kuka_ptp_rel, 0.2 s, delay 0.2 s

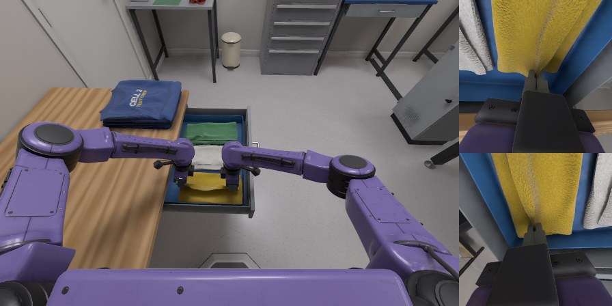R joints 65 15 83 78 -77 -90 4, 443 -12 752, -15 0 -99, 99 -3 -15, 4. L joints 90 28 48 87 -66 -73 -12, 461 206 748, -15 20 -97, -99 -1 15, 6. Torso joints 778. Base. Head 0 56. Camera 121 0 1482, 56 0 -83, 0 -100 0

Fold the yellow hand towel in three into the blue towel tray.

R: PTP_REL {A1 -0.04, A2 -0.05, A3 -0.10, A4 -0.11, A5 0.34, A6 -0.04, A7 -0.10}
R: GRIP(0.0)
L: PTP_REL {A1 -0.13, A2 -0.26, A3 -0.13, A4 -0.20, A5 0.16, A6 -0.16, A7 0.04}
L: GRIP(6.7)
